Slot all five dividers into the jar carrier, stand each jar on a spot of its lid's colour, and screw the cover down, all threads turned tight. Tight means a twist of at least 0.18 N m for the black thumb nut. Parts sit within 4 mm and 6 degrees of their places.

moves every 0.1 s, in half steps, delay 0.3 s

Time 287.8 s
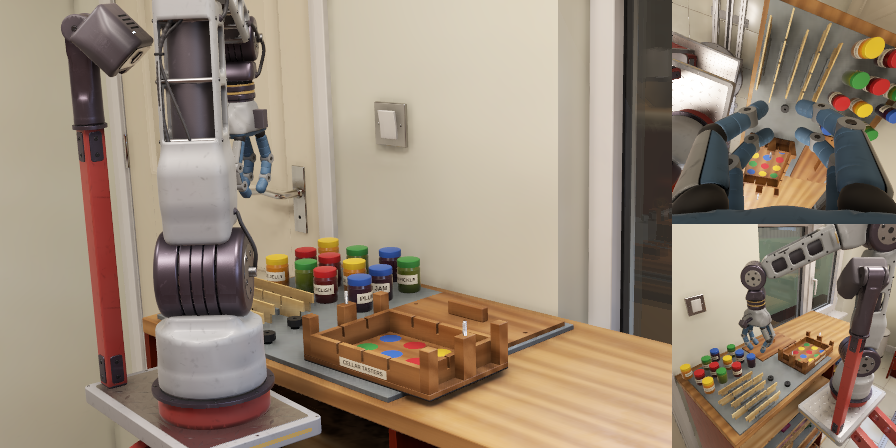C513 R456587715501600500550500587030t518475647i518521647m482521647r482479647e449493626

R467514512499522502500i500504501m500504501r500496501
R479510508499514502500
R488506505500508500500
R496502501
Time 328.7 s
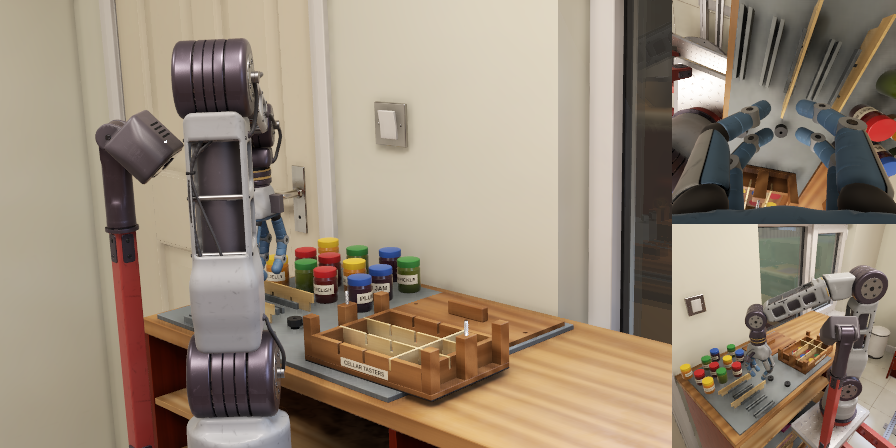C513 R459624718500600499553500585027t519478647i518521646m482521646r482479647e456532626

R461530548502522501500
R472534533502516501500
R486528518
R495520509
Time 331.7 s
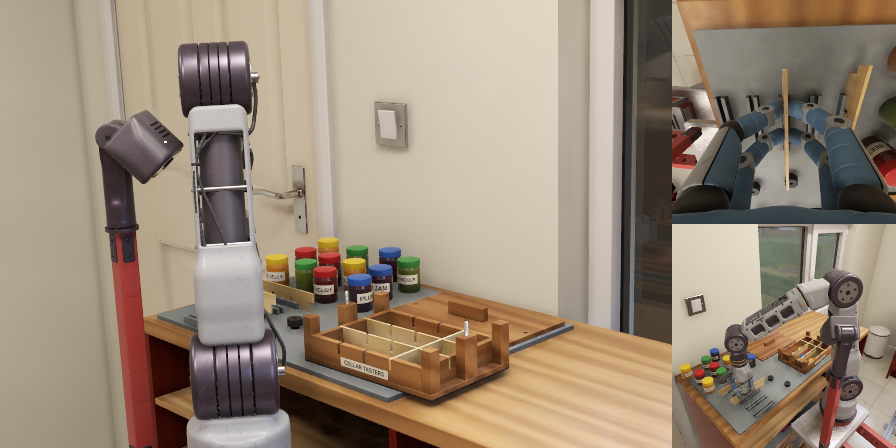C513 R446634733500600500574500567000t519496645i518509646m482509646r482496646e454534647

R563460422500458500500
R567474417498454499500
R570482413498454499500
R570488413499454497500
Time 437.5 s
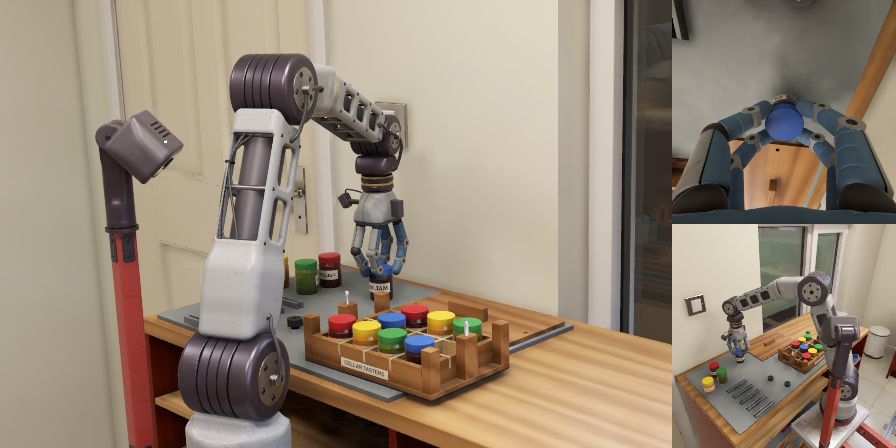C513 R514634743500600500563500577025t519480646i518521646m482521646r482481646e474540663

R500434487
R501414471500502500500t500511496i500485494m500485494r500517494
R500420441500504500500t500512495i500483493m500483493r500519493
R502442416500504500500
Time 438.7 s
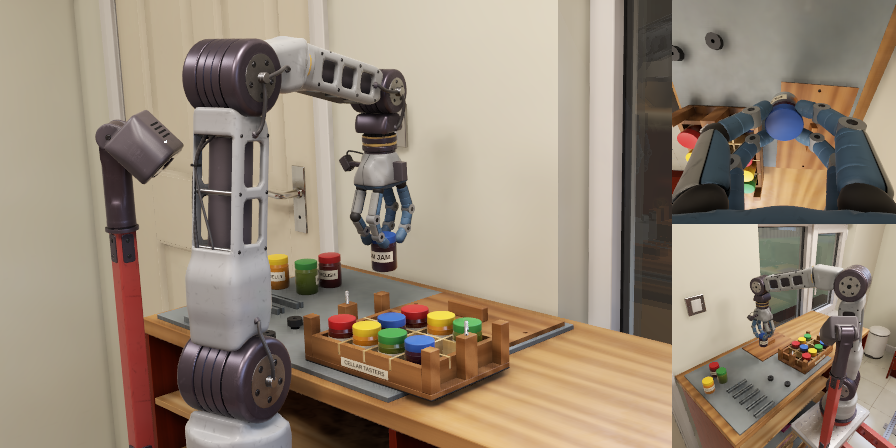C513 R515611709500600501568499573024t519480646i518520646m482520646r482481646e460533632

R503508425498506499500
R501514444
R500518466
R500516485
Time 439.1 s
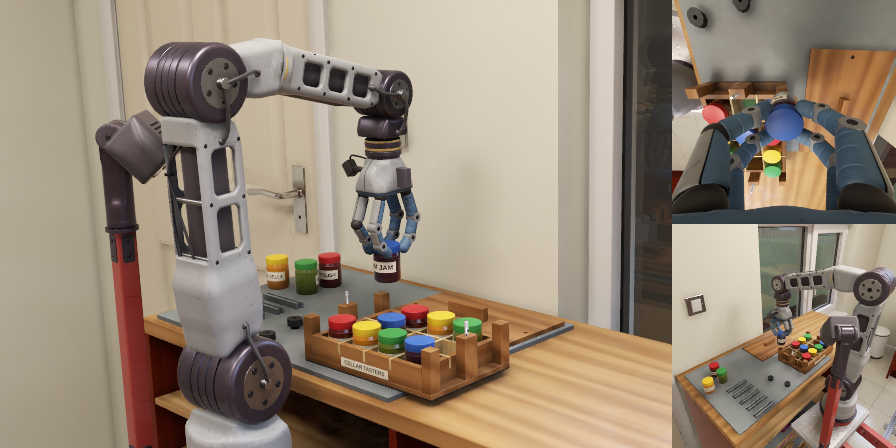C513 R515609687499600501571500570024t519480646i518520646m482520646r482481646e449533619

R501510496
hold
hold
hold
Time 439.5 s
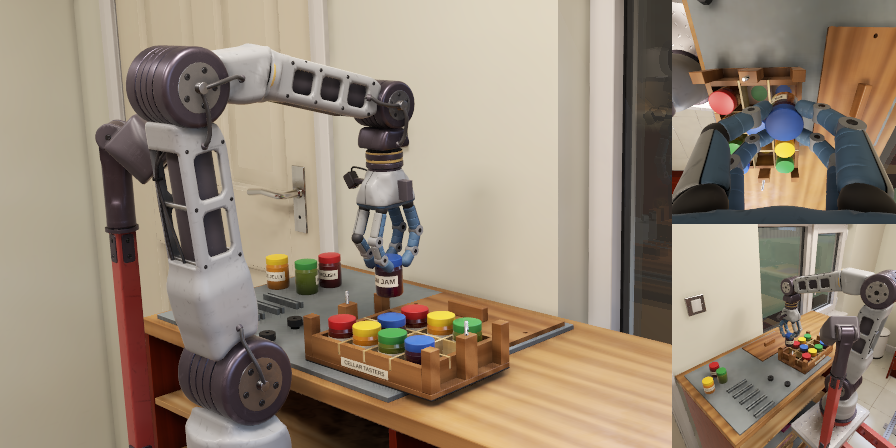C513 R515613678500600501572500569024t519480646i518520646m482520646r482481646e445533616

hold
R500518500
R499538502
R499552502
R500556500
R500556500
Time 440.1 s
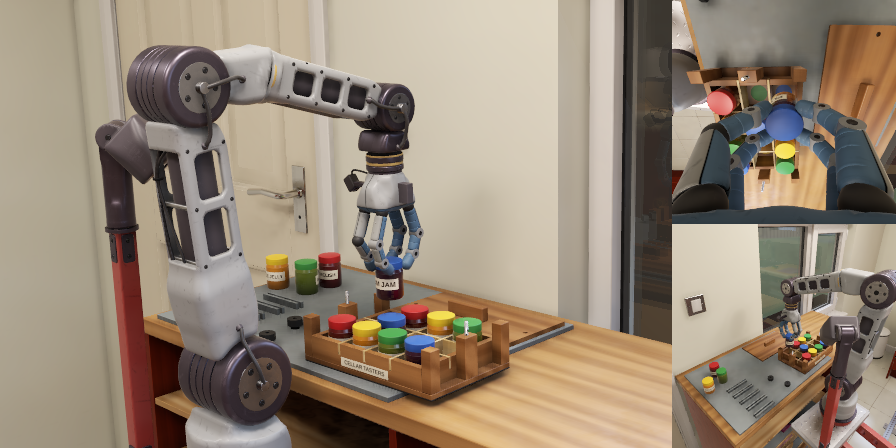C513 R515615678500600500572500569024t519480646i518520646m482520646r482481646e445533617

R500550500
R500536500
R500520500
R500510500
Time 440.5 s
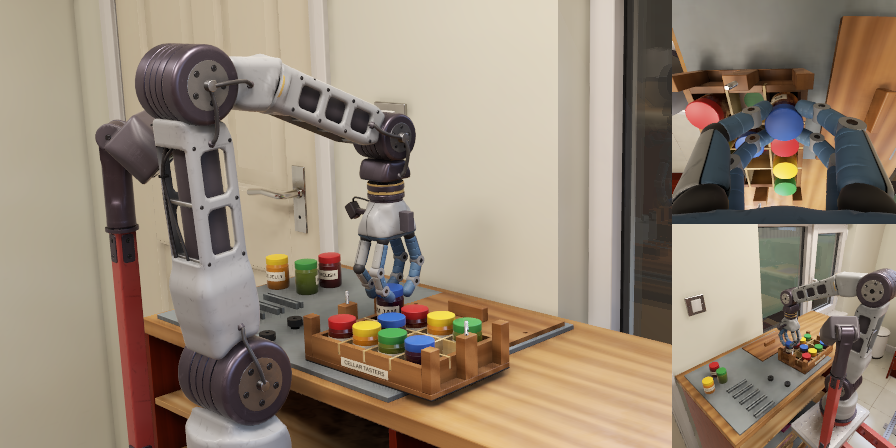C513 R515626678500600500572500569024t519480646i518520646m482520646r482481646e448533619

hold
hold
Rt500509497i500487496m500487496r500514496
R500502500t500503499i500495499m500495499r500505499
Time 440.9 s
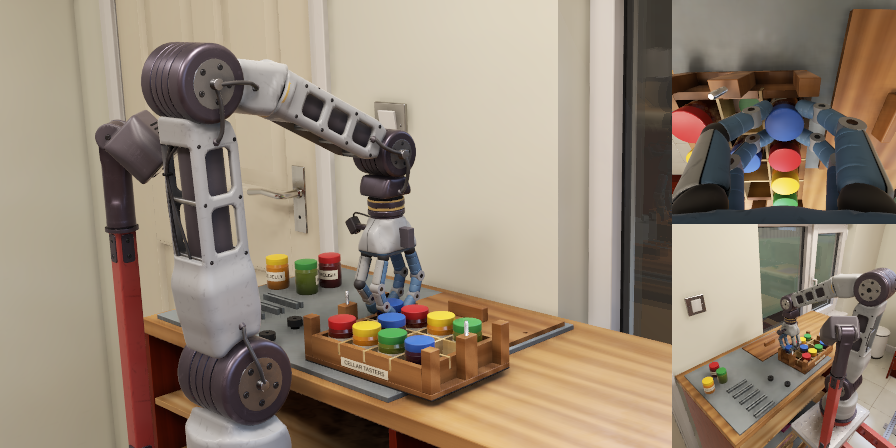C513 R515632679500600500572500569024t519480646i518521646m482520646r482481646e449533620

Rt500499500i500501500m500501500r500499500
hold
R501502498t500499500
R501500498t500499500i500501500m500501500r500499500
Rt500497500i500503500m500503500r500497500
R499494502t500492500i500507500m500507500r500491500
R496472505t500489500i500512500m500511500r500487500
R492450512i500510500
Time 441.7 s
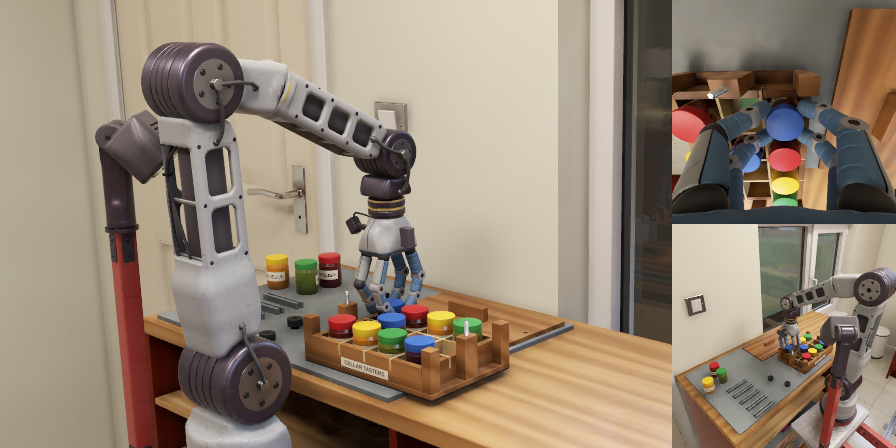C513 R515631678500600500572500569028t519479646i518523646m482522646r482479646e449533620

R481438534i500505500r500494500
R468438559t500498501
R455458580i500500501m500501501
R450480591
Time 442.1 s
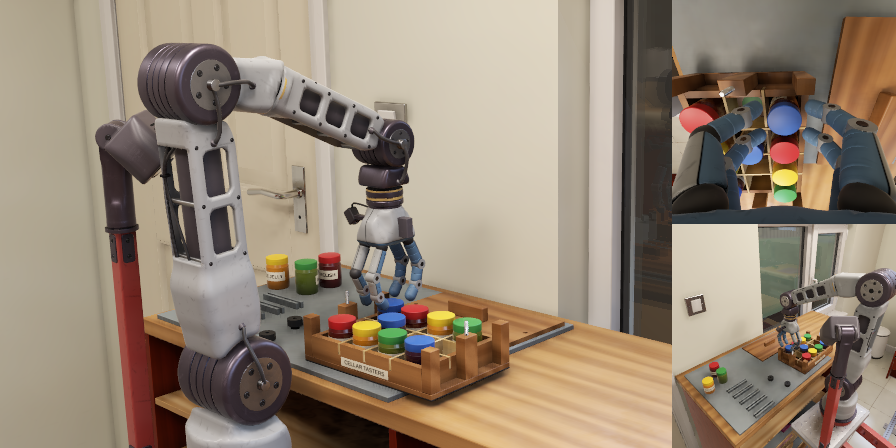C513 R515626680500600500572500569049t519468646i518533646m482532646r482468646e448533619

R448496595
R448502597
R446506596
R446506596
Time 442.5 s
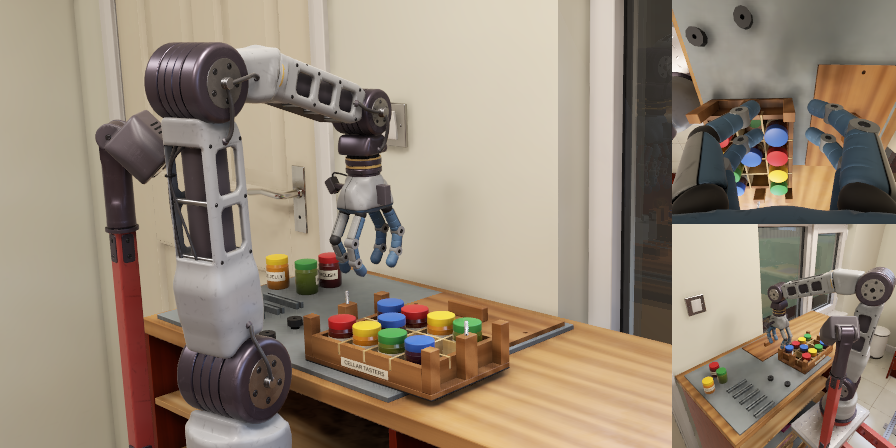C513 R506617695501600500572500569053t519466647i518534647m482534647r482466646e452533620

R448506597
R448506597
R448508597
R448508597
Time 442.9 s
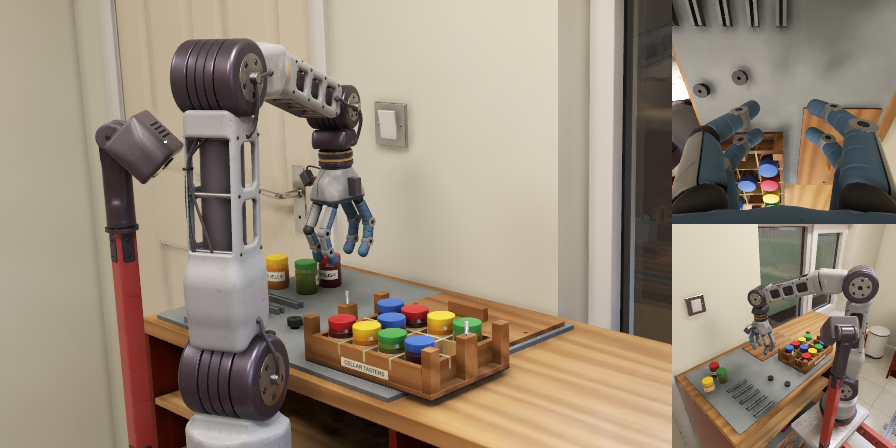C513 R496617713501600499572500569052t519466647i518534647m482534647r482466646e458533631

R448506597
R448504595
R448506595
R448508595
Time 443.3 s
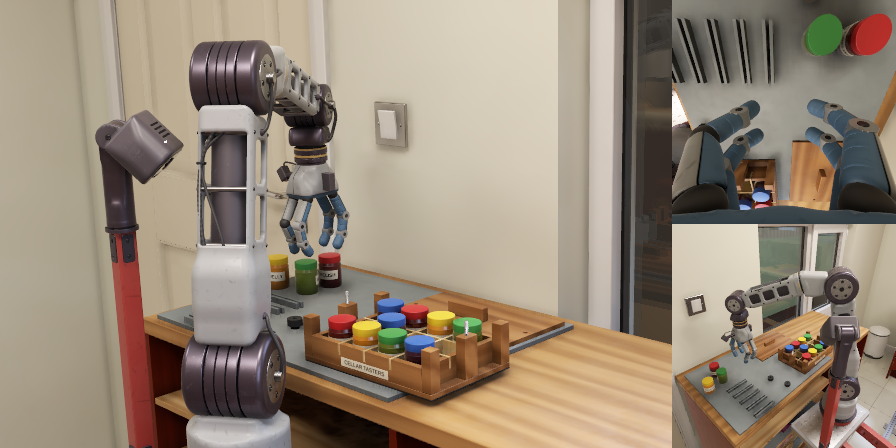C513 R483619737501600499572500569052t519466647i518534647m482534647r482466646e461535647

R453514588
R456520576502502501500
R466528558
R478530541
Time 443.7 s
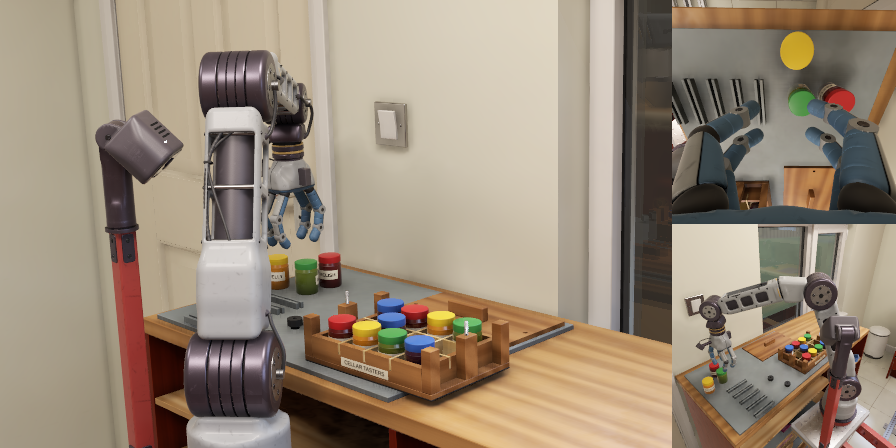C513 R474619755501600499572500569052t519466647i518534647m482534647r482466646e461540665

R488526524
R495520509
R500510500
hold
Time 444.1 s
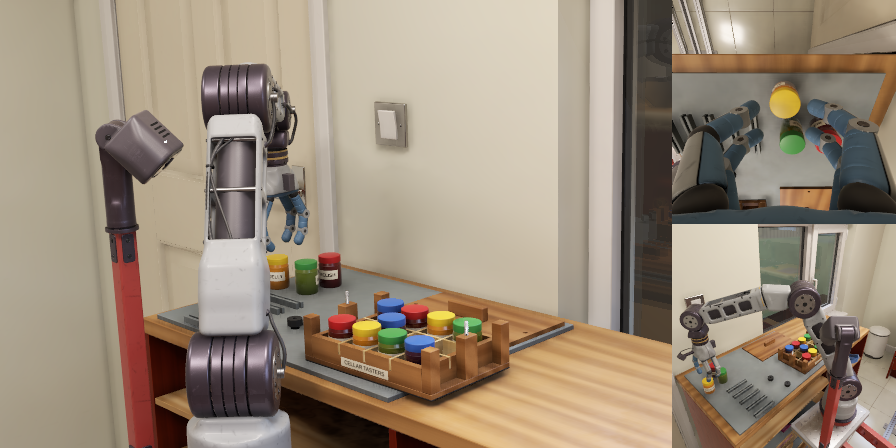C513 R465625770501600500573500568052t519466647i518534647m482534647r482466646e459545677

R500500500
hold
hold
hold
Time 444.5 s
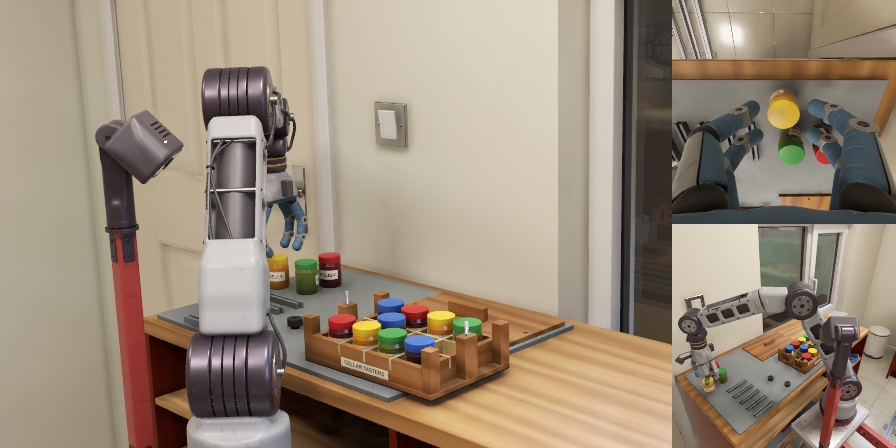C513 R464628771500600500573500568052t519466647i518534647m482534647r482466646e459546678

R500512500t500504500i500496500m500496500r500503501
R499522502t500506500i500495500m500494500r500505501
R499524502i500495500r500505500
R500522500t500506500i500494500m500494500r500506500
R500516500t500506500i500494500m500494500r500506500
R500508500t500506500i500494500m500494500r500505500
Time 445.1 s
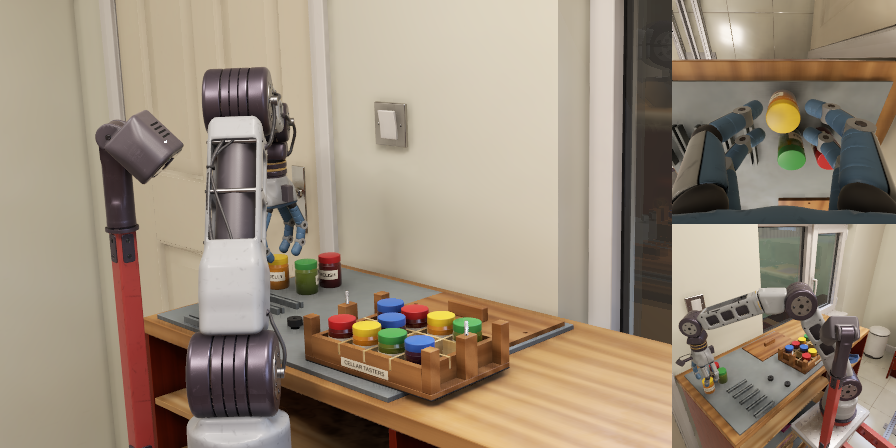C513 R464630772500600500573500568046t519469647i518532647m482531647r482468647e459546679

R500502500t500506500i500494500m500494500r500506500
Rt500506500i500494500m500494500r500506500
R500500500t500501500i500494500m500494500r500506500
Ri500497499m500499499r500501499
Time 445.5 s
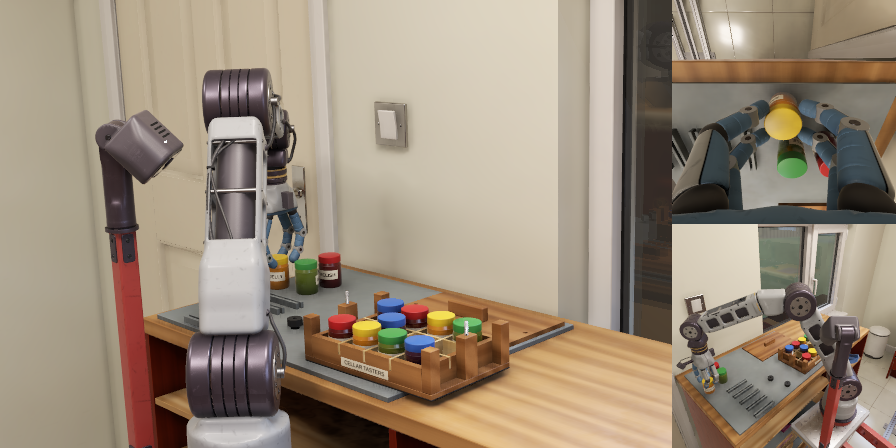C513 R464634772500600500573500568031t519477647i518524647m482524647r482476647e459547680

Rt499507498i500492497m500491497r500508497
Rt499513495i500485494m500484494r500516494
Rt500517494i500480492m500478492r500522492
hold
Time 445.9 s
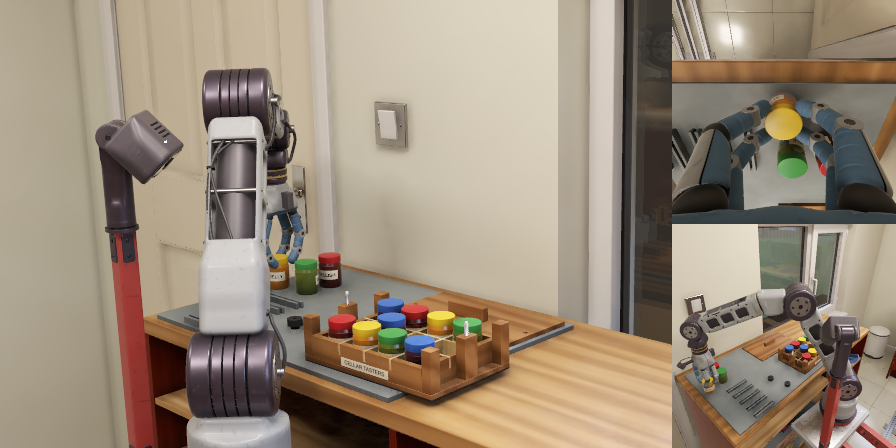C513 R464634772500600500573500568026t519478647i518520647m482522647r482478647e459547680

R500496500m500479492r500519493
R500480500t499513495
R501458498
R503428490
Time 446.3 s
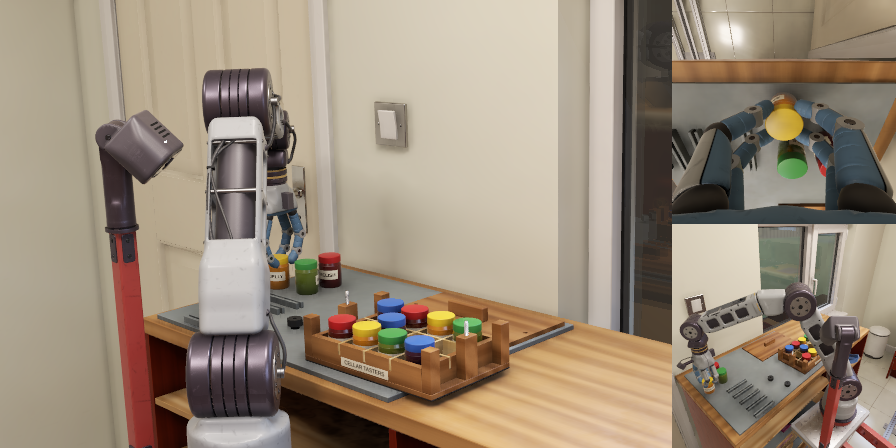C513 R464634772500600500573500568021t519482646i518519646m482520647r482480646e459547680

R511408480
R526414454
R538436428
R546458410
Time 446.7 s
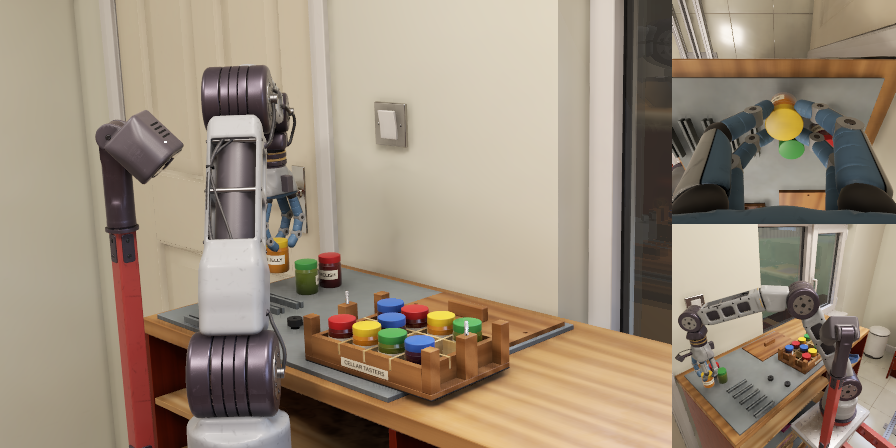C513 R465622770500600500573500568021t519482646i518519646m482520647r482480646e459546677

R550474405
R552484403
R553490401
R553496401
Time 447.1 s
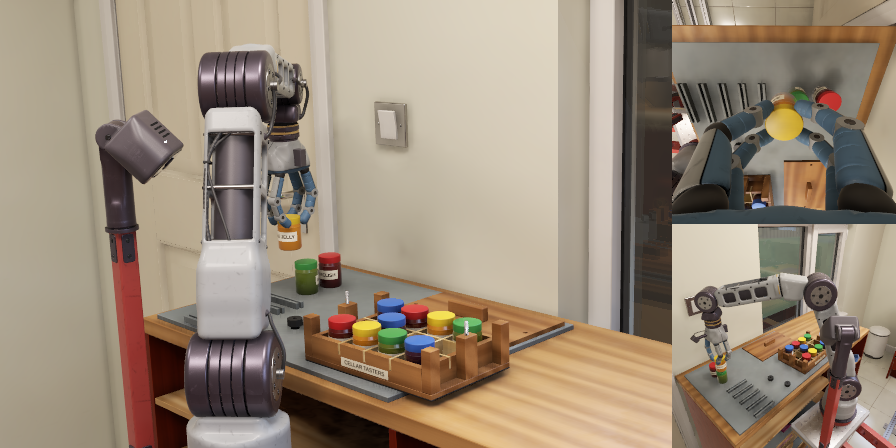C513 R473610754500600501573499568021t519482646i518519646m482520647r482480646e460539663

R551498401
R551498401
R553498401
R553498401
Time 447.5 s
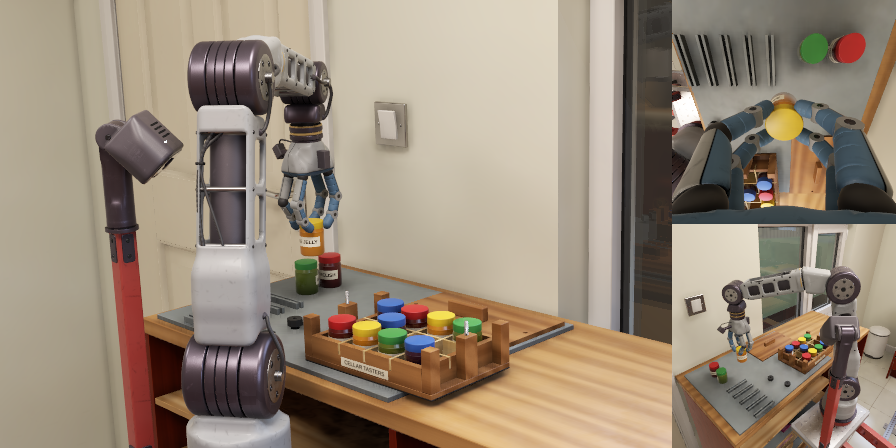C513 R484608733500600501573500568021t519482646i518519646m482520647r482480646e460534644

R553498401
R551498401
R553498401
R553496401
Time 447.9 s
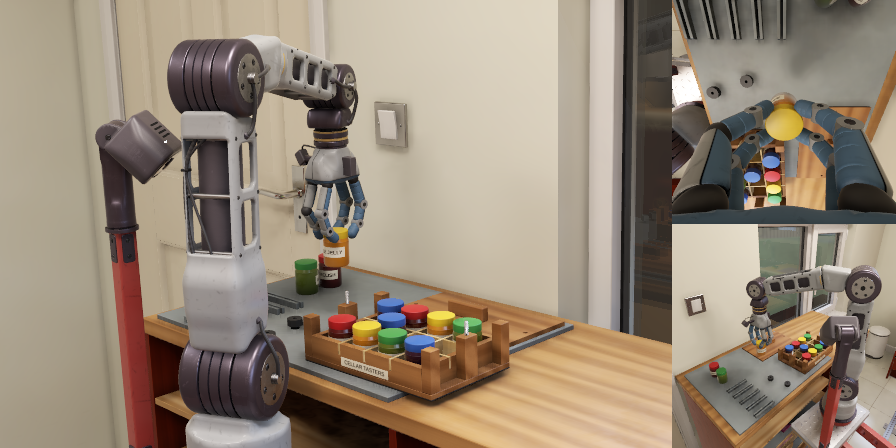C513 R495608712500600501573499568021t519482646i518519646m482520647r482480646e457532628

R553498401
R553498401
R553498401
R553498401
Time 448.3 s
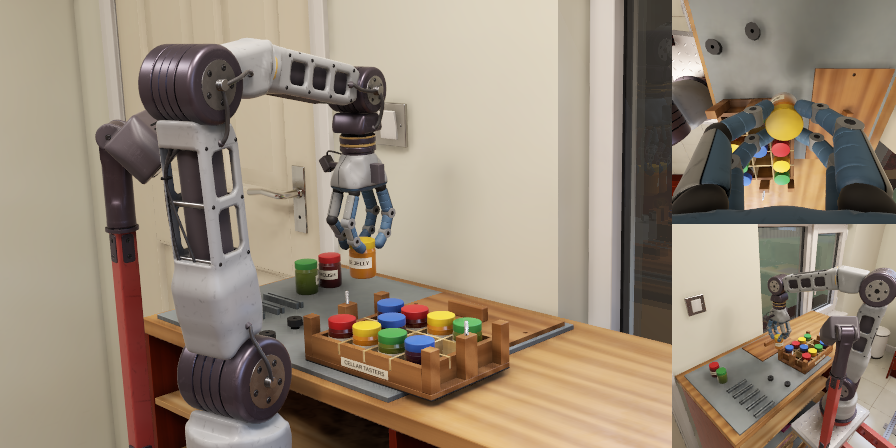C513 R505608693500600501573500568021t519482646i518519646m482520647r482480646e449533617

R553498400
R555496400496500499500
R555496402
R551500407
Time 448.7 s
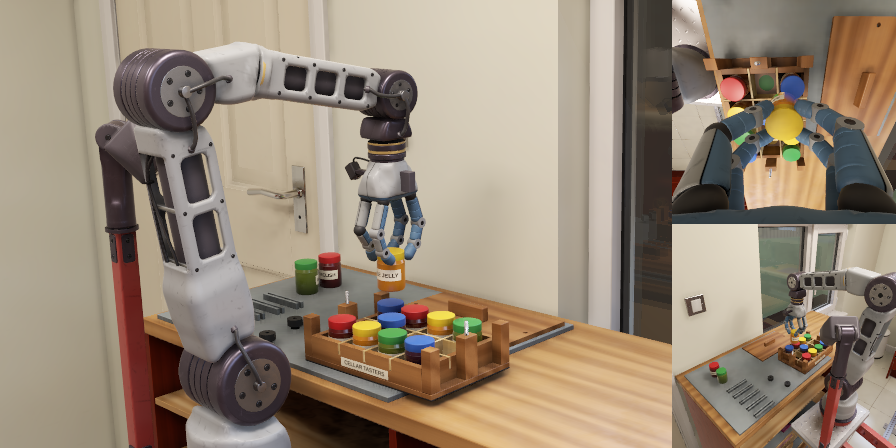C513 R517608669500600501573499568021t519482646i518519646m482520647r482480646e441534615

R546506416
R539514433
R529520450
R517520472
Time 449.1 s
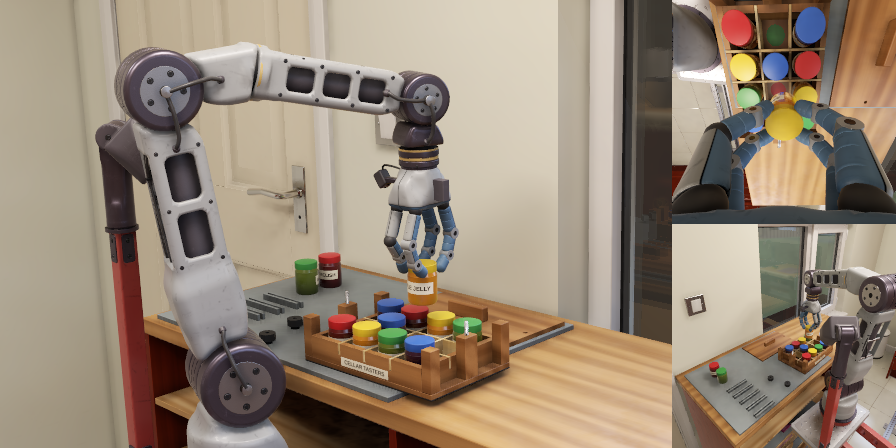C513 R528608649500600501573500568021t519482646i518519646m482520647r482480646e438534620

R508516488
R503510497
hold
hold
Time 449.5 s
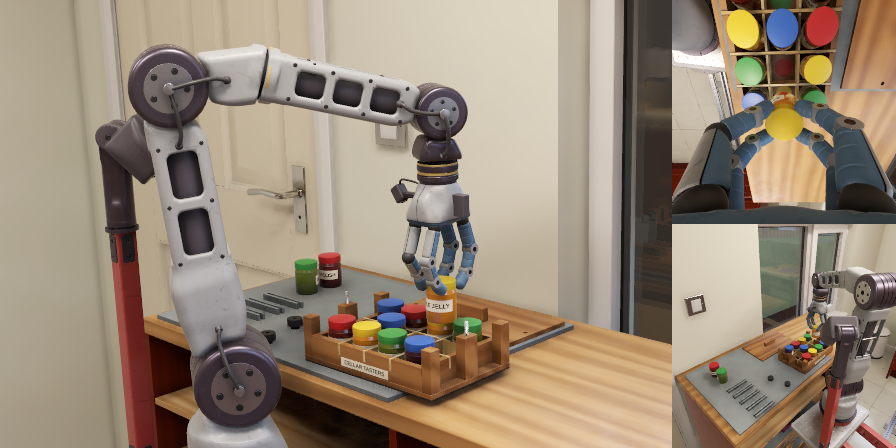C513 R533612640500600500573500568021t519482646i518519646m482520647r482480646e440534623

hold
hold
R502516501
R502536501
R502552501
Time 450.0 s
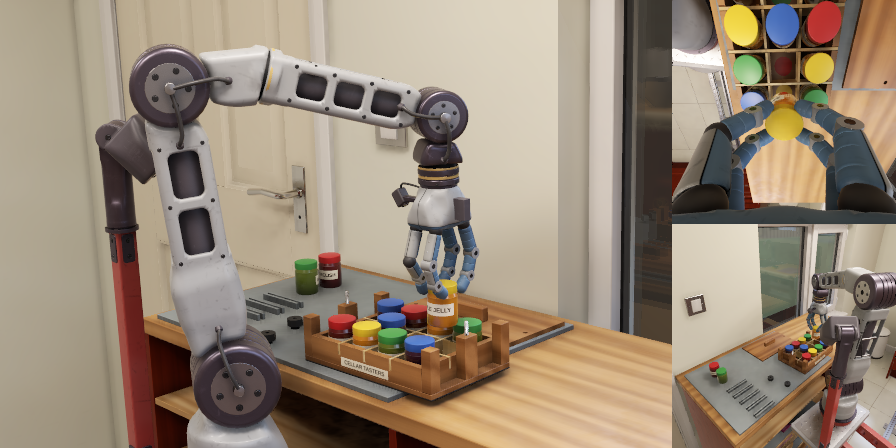C513 R533613640500600500573500568021t519482646i518519646m482520647r482480646e441534623

R500556500
R500554500
R500548500
R500536500
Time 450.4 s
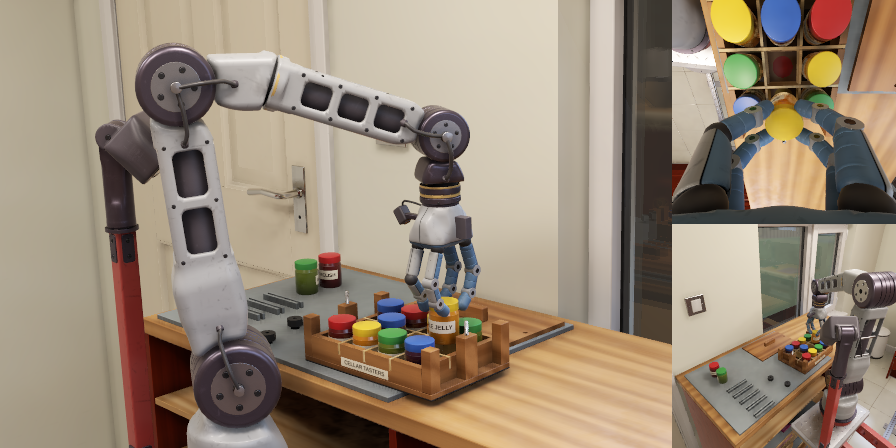C513 R533621640500600500573500568021t519482646i518519646m482520647r482480646e443533624

R498522499
R498510499
hold
hold
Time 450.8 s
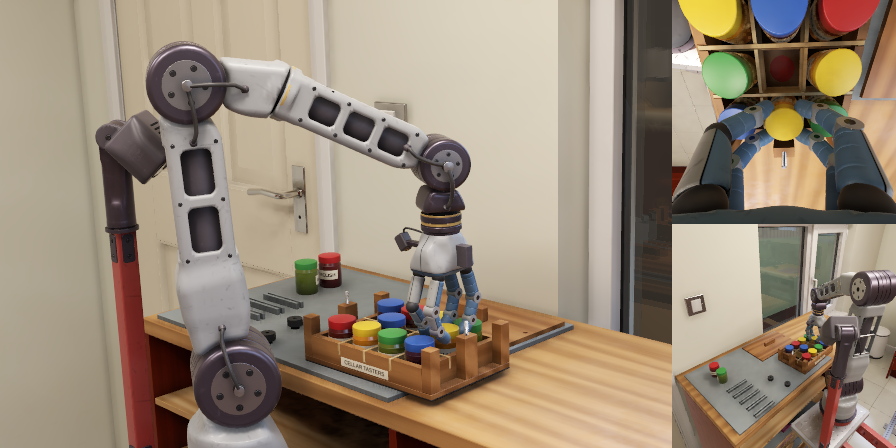C513 R534630640500600500573500568021t519482646i518519646m482520647r482480646e446533624

Rt500507498i500490497m500489496r500510497
R502500501t500499500i500499500m500499500r500501500
R502498501i500501500m500501500r500499500
hold
Rt500500499i500501500m500501500r500500499
Rt500499500
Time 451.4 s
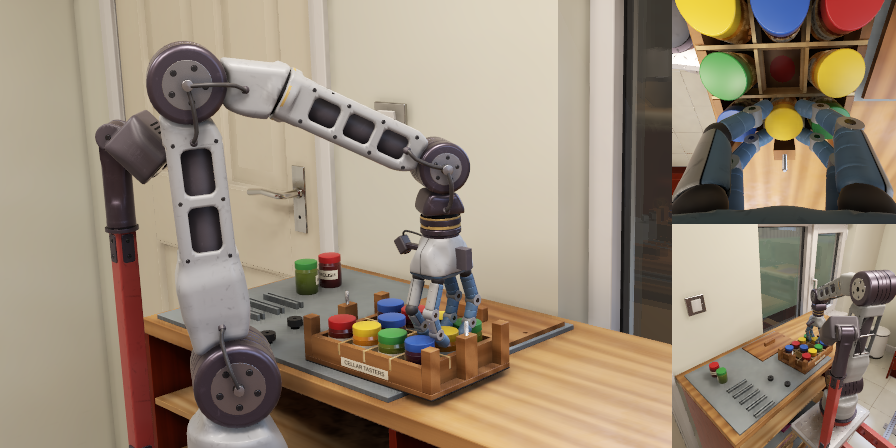C513 R533631640500600500573500568024t519480647i518520647m482521647r482479647e446533624

R500498500t500495500i500505500m500505500r500496500
R500492500t499490500i500510500m500509500r500491500
R499470502t499488500i500513500m500514499r500487500
R496450505500498500500m500510499r500490500
R489438528500492500500i500504500m500504500r500495500
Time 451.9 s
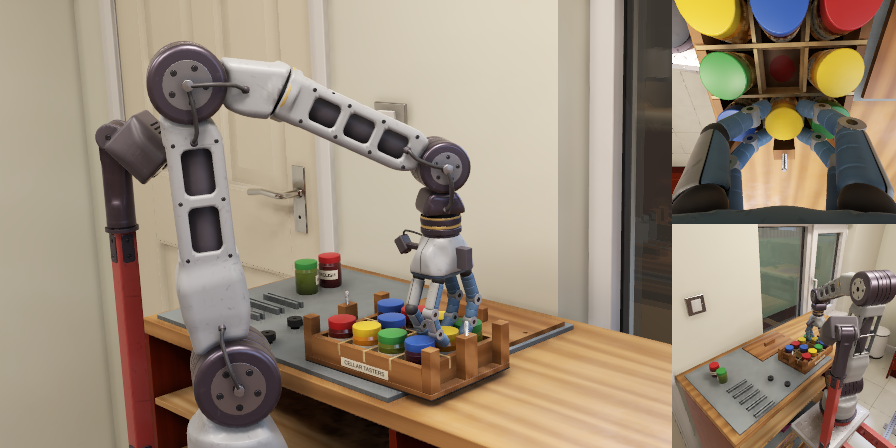C513 R534631640500600500573500568029t519478647i518522647m482523647r482477646e446533624

R481440559500484500500r500499500
R473458584500478500500
R467480595499476502500
R466494600501474503500
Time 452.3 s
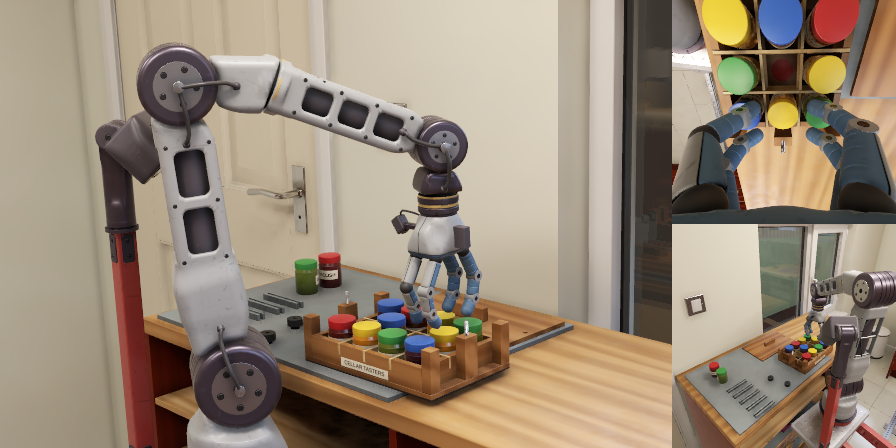C513 R533621642500600500571500570052t518466647i518534647m482535646r482466646e443533623

R465502602502472501500
R467506603502472501500
R466506605502474501500
R466506605502474501500
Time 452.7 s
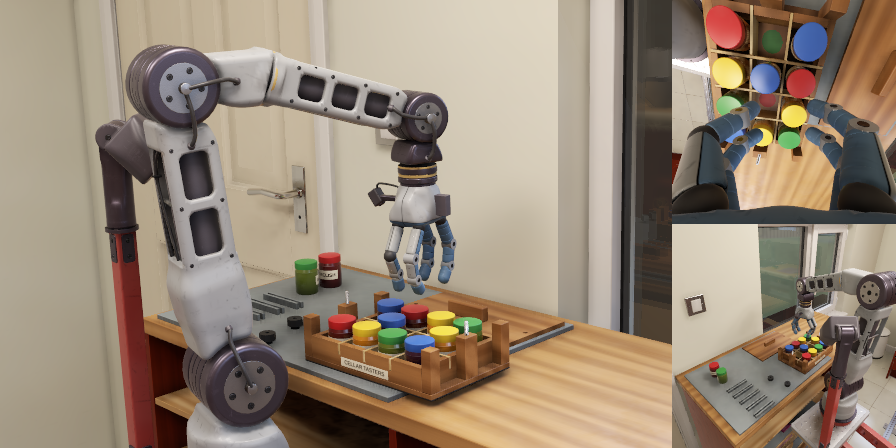C513 R527615659500600499560501580052t518466647i518534647m482534647r482466646e443533620

R465506602501472503500
R467506603501472503500
R466506605502474501500
R466506605502474501500
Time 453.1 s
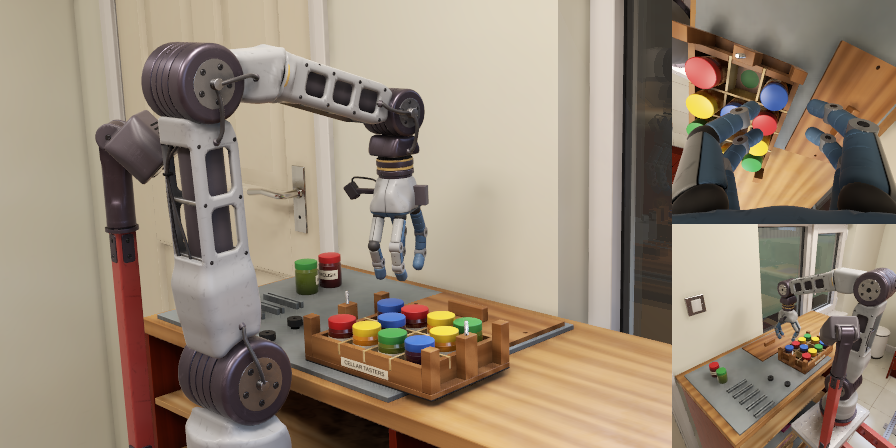C513 R520616681501600499543500590052t518466647i518534647m482534647r482466646e450533621

R465506602502472501500
R467508603502472501500
R466506605502474501500
R466506605502474501500
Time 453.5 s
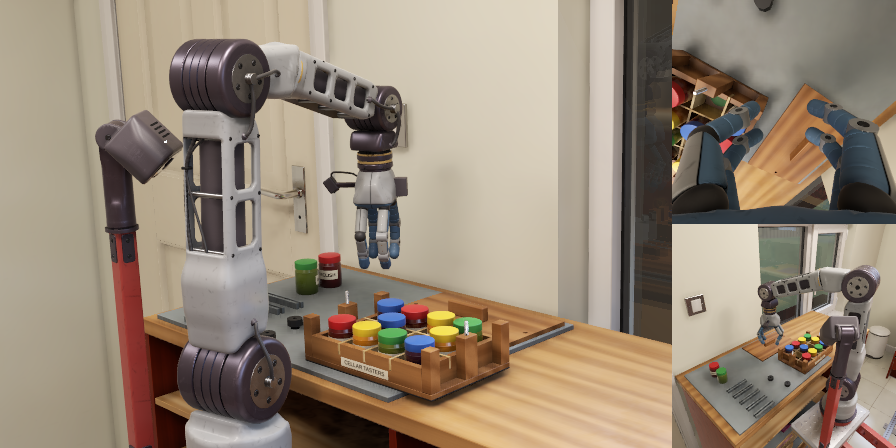C513 R512617703500600499525501597052t518466647i518534647m482534647r482466646e459532630

R465506602502474501500
R465506602502474501500
R467504603502472501500
R467506603502472501500
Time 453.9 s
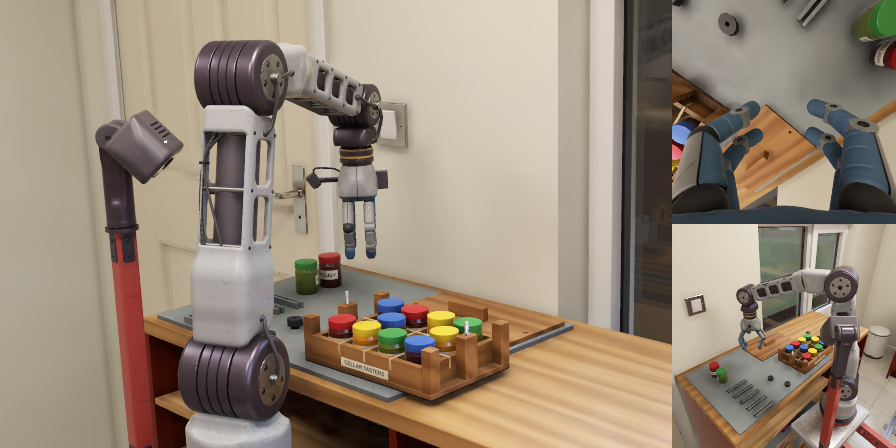C513 R504618728501600499502501600052t518466647i518534647m482534647r482466646e464534644

R466508600502474501500
R468514593500476500500
R474520582500480500500
R480528563502484501500
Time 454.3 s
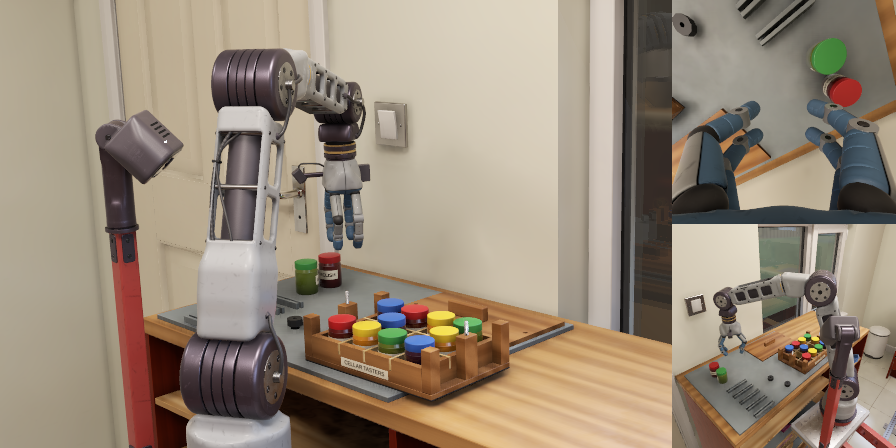C513 R498619747501600500485500599052t518466647i518534647m482534647r482466646e467539661

R484530543502488501500
R493526523
R497520510
R499508502
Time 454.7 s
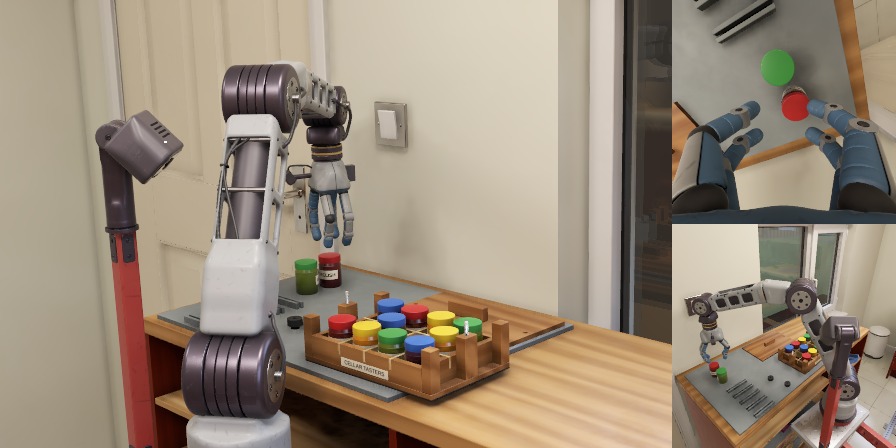C513 R491624767500600499467501595052t518466647i518534647m482534647r482466646e468546676

hold
hold
hold
hold
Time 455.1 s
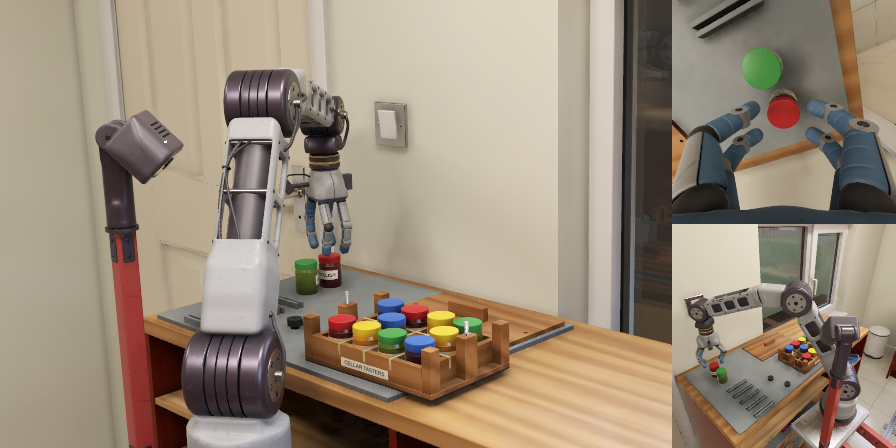C513 R490628770500600500465500594052t518466647i518534647m482534647r482466646e468548680

R500510500500498500500t500504500i500496500m500496500r500503500
R499520497t500505500i500495500m500495500r500505500
R499526497t500505500i500495500m500495500
R500522500t500505500i500495500m500495500r500505500
R501516503t500505500i500495500m500494500r500505500
R500508500t500505500i500495500m500494500r500505500
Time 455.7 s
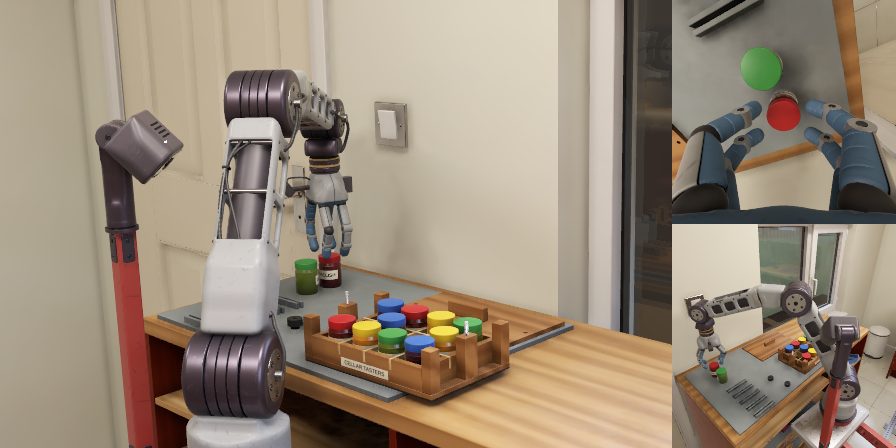C513 R490630770500600500464500593046t518469647i518531647m482531647r482468646e468548680

R500504500t500505500i500495500m500494500r500505500
Rt500505500i500495500m500494500r500505500
Rt500505500i500495500m500494500r500504500
Rt500500499i500495500m500498500r500505500
